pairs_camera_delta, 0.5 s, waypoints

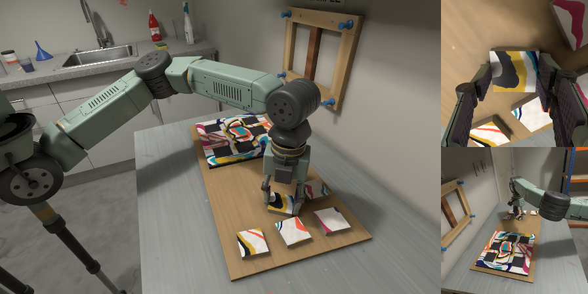R 142 122 533, 8 80 60, 94 14 -32, 53. Base. Camera 459, -8 -80 -60

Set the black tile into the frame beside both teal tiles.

position x=-11 y=-48 z=-1 rotation rx=+0.5 ry=+5.2 rz=+3.9 grip=-10 | base forward=-1 left=+0 turn_left=+0.0
